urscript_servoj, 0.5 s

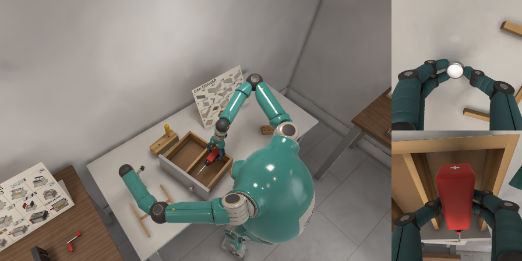R joints 114 57 -95 129 -87 56 95, 345 -39 141, 1 25 -97, -100 1 -1, 35, tips 0 -26 144, 12 26 146, -12 26 146. L joints 76 55 -55 57 89 -82 14, 602 332 41, 0 -18 -98, -100 1 0, 21, tips 0 18 144, 12 -21 146, -12 -18 146. Torso joints 450. Base. Camera -53 614 1403, 38 -46 -80, -79 -61 -2
servoj([1.9898, 0.9960, -1.6512, 2.2594, -1.5224, 0.9747, 1.6633]) # right
rq_move(185) # right
set_thumb([0.000, -0.026, 0.144]) # right
set_index([0.012, 0.026, 0.146]) # right
set_middle([-0.012, 0.026, 0.146]) # right
servoj([1.3208, 0.9649, -0.9650, 0.9907, 1.5449, -1.4345, 0.2373]) # left
rq_move(213) # left
set_thumb([0.000, 0.018, 0.144]) # left
set_index([0.012, -0.021, 0.146]) # left
set_middle([-0.012, -0.018, 0.146]) # left
set_torso([0.450])
set_base([0.000, 0.000, 0.0000])

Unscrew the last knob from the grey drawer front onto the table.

servoj([1.9833, 0.9942, -1.6541, 2.2742, -1.5383, 0.9697, 1.6813]) # right
rq_move(214) # right
set_thumb([0.000, 0.017, 0.120]) # right
set_index([0.012, -0.010, 0.130]) # right
set_middle([-0.012, -0.010, 0.129]) # right
servoj([1.3862, 0.9158, -1.0509, 0.9572, 1.4028, -1.4604, 0.2971]) # left
rq_move(245) # left
set_thumb([0.000, -0.005, 0.133]) # left
set_index([0.012, 0.001, 0.138]) # left
set_middle([-0.012, 0.000, 0.139]) # left
set_base([0.000, 0.000, 0.0003])
